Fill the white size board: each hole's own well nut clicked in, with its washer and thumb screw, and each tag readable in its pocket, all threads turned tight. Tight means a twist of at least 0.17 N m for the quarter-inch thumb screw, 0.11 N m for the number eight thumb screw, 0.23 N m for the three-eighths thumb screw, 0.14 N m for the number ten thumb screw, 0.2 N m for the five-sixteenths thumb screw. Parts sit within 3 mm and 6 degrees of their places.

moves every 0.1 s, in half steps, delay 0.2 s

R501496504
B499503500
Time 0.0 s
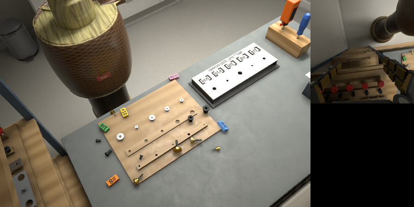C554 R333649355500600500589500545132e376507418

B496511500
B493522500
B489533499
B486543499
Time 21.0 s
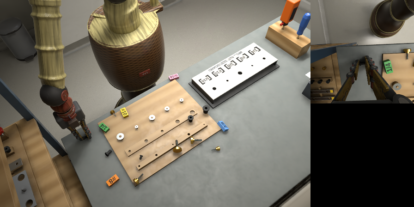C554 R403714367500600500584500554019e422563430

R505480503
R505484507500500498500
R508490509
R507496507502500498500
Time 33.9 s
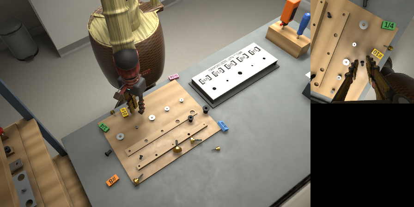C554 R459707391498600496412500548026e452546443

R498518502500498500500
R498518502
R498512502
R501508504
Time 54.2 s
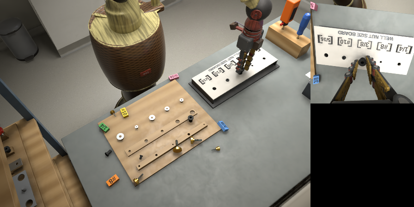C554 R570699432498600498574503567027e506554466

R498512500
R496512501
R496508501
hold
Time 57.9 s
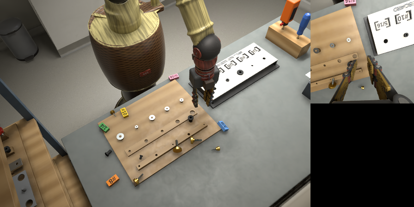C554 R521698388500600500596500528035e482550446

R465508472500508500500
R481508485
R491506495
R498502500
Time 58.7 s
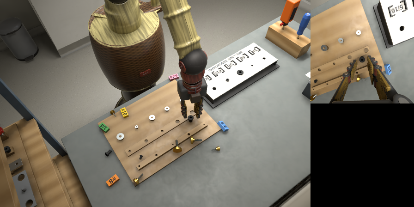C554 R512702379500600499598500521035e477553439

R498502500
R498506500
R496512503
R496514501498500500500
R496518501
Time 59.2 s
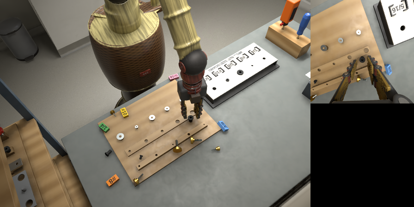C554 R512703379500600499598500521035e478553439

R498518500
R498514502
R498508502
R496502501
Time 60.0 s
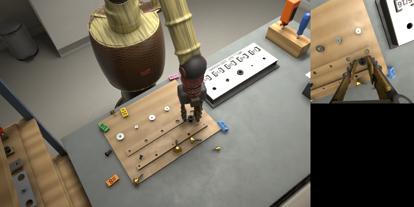C554 R512708379500600499598501521035e479556436

hold
R498496500
hold
hold
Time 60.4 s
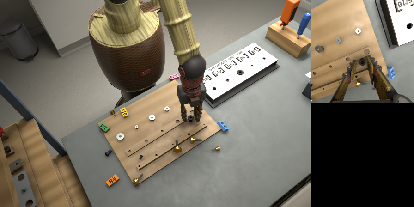C554 R512708379500600498598500521034e479556436

hold
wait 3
R496492501
R496488501
R498482500
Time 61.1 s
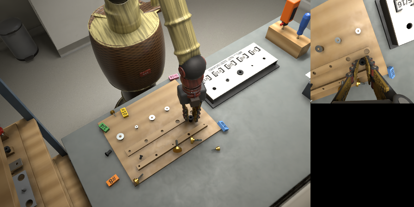C554 R512708379500600498598500521021e479556436

R498478502
R503474508500496500500
R509472515500492500500
R521470525500484500500
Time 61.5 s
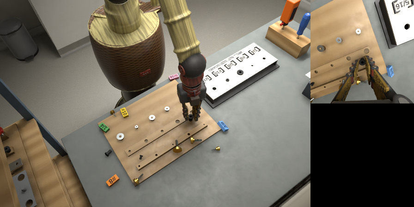C554 R512706379501600498598500521021e478555438

R532470535500474500500
R547470549500464500500
R557470561502456502500
R565470572502450502500
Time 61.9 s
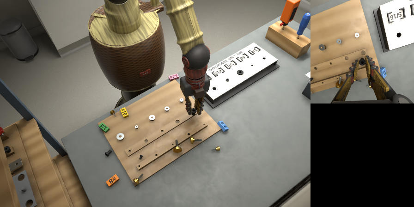C554 R516701384500600498595500531021e479551442

R570468575502446500500
R567470572502448498500
R558476565502452500500
R548486555502462500500
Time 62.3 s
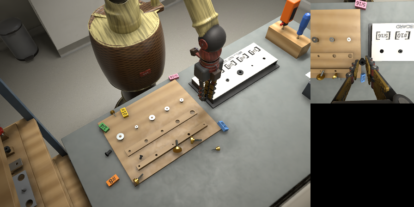C554 R529695397500600499579501561021e483547452

R538496542502470500500
R525502526502480498500
R513506516502488498500
R503508508
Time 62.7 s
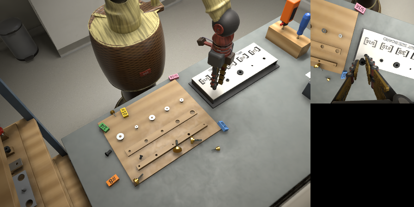C554 R540692409500600499559501580021e487546458

R499508504502498500500
hold
hold
hold
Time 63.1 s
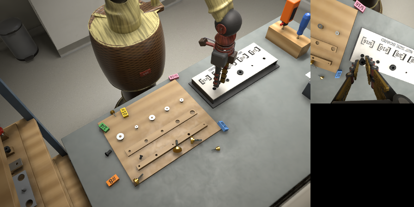C554 R542695411500600500555500584021e489547458

hold
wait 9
R494500503
R493504505
R489510506
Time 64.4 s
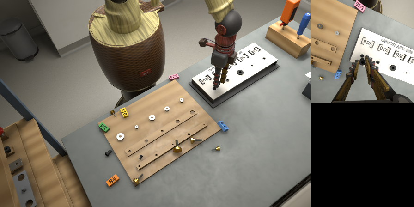C554 R542695411500600500555500584021e489547458

R489514506
R489516506
R493514505
R496510503
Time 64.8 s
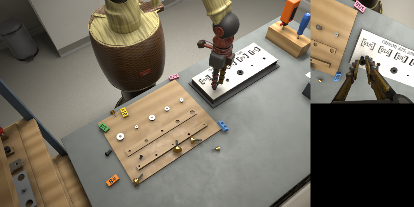C554 R540698412500600500555500584021e489548457

R498504500
R498500500
hold
hold
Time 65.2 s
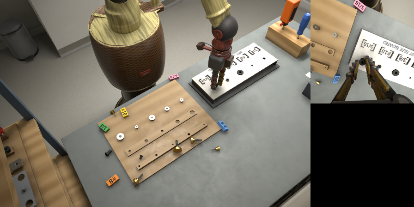C554 R540700412500600500555500584021e490549456

hold
R498500500
R498504500
R496510501
R496512501
R496510503
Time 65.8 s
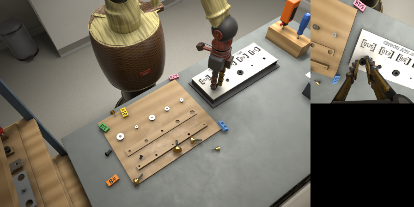C554 R540701412500600500555500584021e491550456

R498506502
hold
R498498500
hold
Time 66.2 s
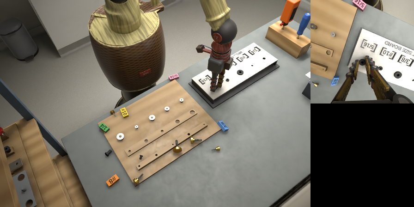C554 R540703412500600500555500584021e492551455

hold
R496496501500500498508
hold
hold
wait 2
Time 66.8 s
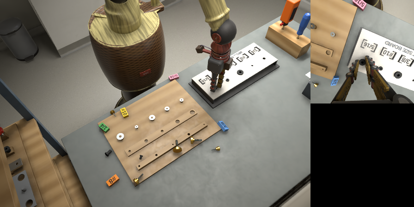C554 R540703412501600500555500584021e491551455

hold
hold
hold
hold
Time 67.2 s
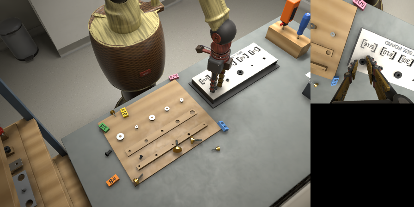C554 R540703412501600500555500584030e491551455

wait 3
R498492502
R498488502
R498480500
R496476501
R489474496500498500500
R483476493500494500500
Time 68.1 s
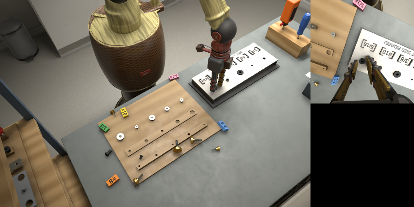C554 R540702412501600500555500584030e491550456

R469480483500490500500
R453486476500484502500
R433494465500476502500
R422500457500472500500
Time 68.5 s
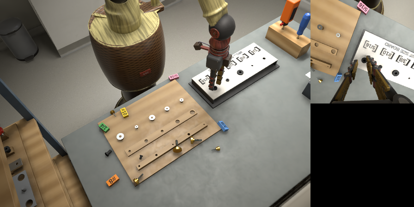C554 R537698411501600500551500586030e487547457

R410502450500468500500
R403504446500464502500
R399504444498462502500
R399506444498462502500
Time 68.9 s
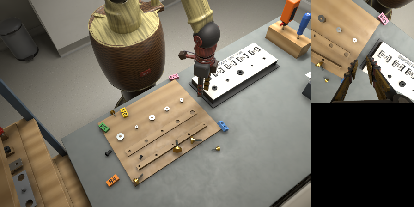C554 R523698402501600501535499594030e480547453

R399504444498464502500
R399504444498464502500
R399504444498464502500
R399506446499462504500
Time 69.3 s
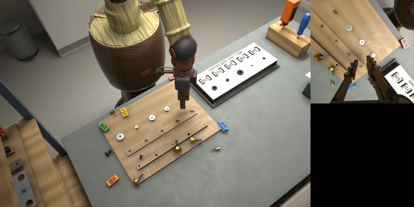C554 R503699390500600500509500600030e472547446

R399506444499462504500
R401504444498464502500
R399504444498464502500
R399504444498462502500
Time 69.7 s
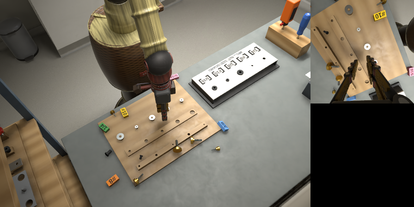C554 R483701378499600500483500599030e463549440

R399504442498462502500
R401506444498464502500
R401504444496464503500
R403504444496464503500
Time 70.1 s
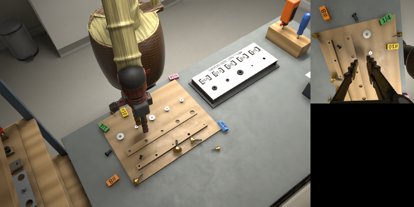C554 R463702366499600500458500591030e453552433

R405502443496464503500
R410504449498466502500
R421508455498470502500
R435510463498474502500
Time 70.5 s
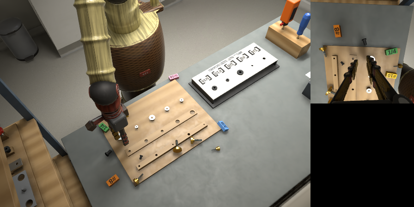C554 R444703355498600498437501578030e444556427

R453510474498482502500
R469508483498488502500
R485506493498494502500
R493506497
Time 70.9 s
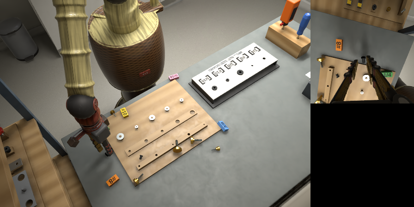C554 R430706346498600498424500565030e437561421

R498502500498498500500
hold
hold
hold
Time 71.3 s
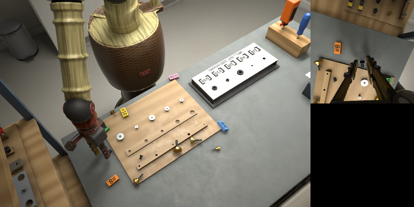C554 R427708345498600497422500562030e436563420

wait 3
R505496503
hold
R505496503
hold
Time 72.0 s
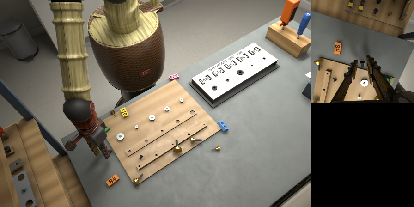C554 R428708345498600497422500562030e436562420

hold
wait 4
R501502504
R501506504
R499514504
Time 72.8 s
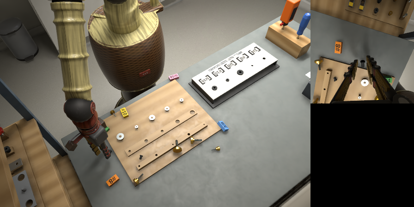C554 R428708345498600497422500562030e436562420

R498516502
R498518502
R500518502500500500500
R501514504
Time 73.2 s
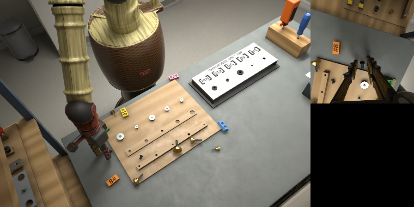C554 R428711345498600497422500562030e436564419

R501510504
hold
R501498504
R501496504500500500487
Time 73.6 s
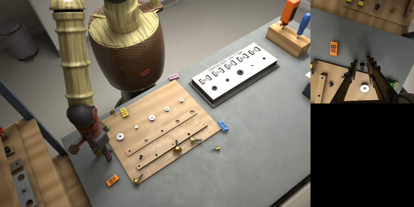C554 R428714345498600497422500562030e435566417

hold
hold
hold
hold
hold
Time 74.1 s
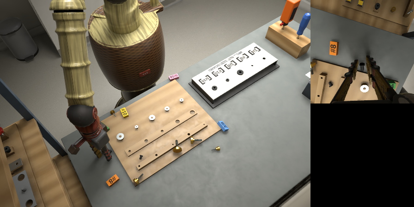C554 R428714345498600497422500562024e435566417

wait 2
R500492502
R500486502
R500480502
R503478504
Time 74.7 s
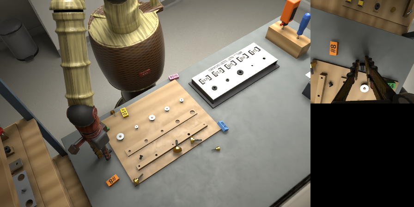C554 R428714345498600497422500562018e435566417

R509474507502504500500
R516472511504508499500
R530470519506514497500
R546472529510520496500
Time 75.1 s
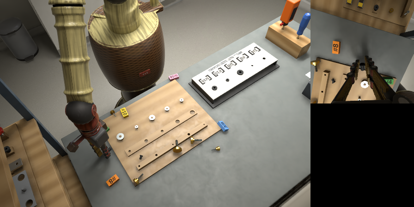C554 R429710346498600498423500563018e436564419

R565474537513530496500
R579480547519538495500
R591482555521542494500
R598484560524546496500
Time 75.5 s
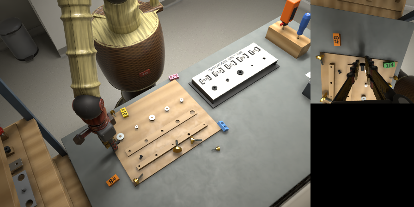C554 R439705352501600505434497575018e440561421

R602484562526548498500
R604486561528548497500
R602488562528548499500
R602488564529548501500
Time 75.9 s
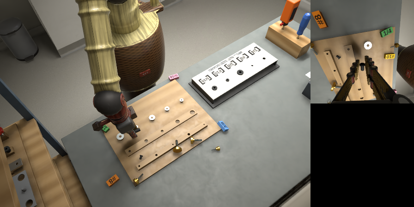C554 R458703363506598520461484591018e447559422

R602488564529546503500
R602488564531544505500
R602488562532544507500
R604488561532544509500
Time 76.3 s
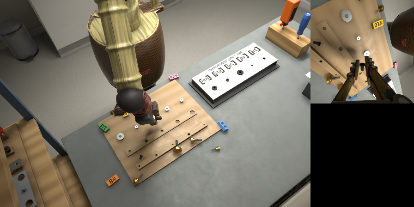C554 R478701376513593535492466594018e455560423

R604486561532544511500
R602486562534542510500
R602486560535542512500
R600488560535540514500
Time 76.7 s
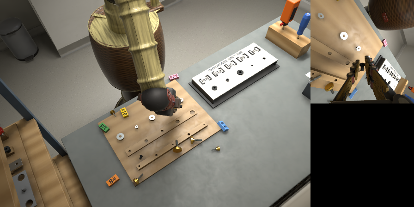C554 R499699388519585549523447582018e464562422

R602488562535540516500
R600488562538538518500
R600488562538536520500
R602488560538534520500
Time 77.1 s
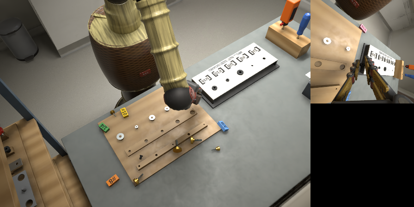C554 R519697400525574562549435558018e474566422

R602490560538534522500
R600490560538532522500
R600490560539530524500
R600492560541528525500
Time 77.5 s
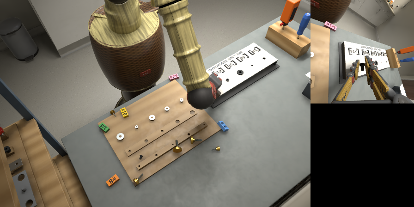C554 R540695412529561573570434527018e484571422

R600494560541526527500
R600494560541526527500
R600494560541524527500
R598494560542522529500
